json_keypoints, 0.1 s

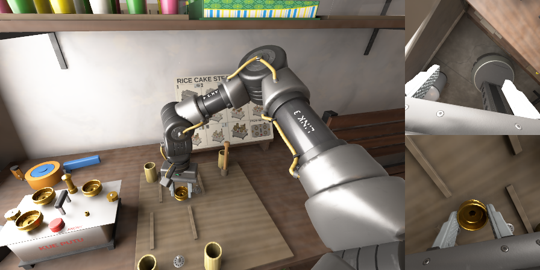R 531 -242 35, 0 0 -100, 65 76 0, 48. L 361 396 281, 0 0 -100, 10 -99 0, 110. Base. Head -34 32. Camera 124 -51 541, 70 -48 -52, -56 -83 0
{"right": {"points": [531.0, -242.8, 154.7, 509.2, -268.4, 34.6, 553.1, -216.4, 34.8]}, "left": {"points": [361.2, 395.6, 401.2, 367.6, 331.0, 281.1, 354.0, 460.3, 281.2]}, "base": [0.0, 0.0, 0.000], "head": [-0.600, 0.553]}

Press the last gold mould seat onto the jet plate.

{"right": {"points": [531.0, -237.7, 171.5, 511.9, -259.3, 51.5, 550.3, -215.5, 51.6]}, "left": {"points": [361.2, 395.6, 401.2, 367.7, 331.0, 281.1, 354.1, 460.3, 281.2]}}
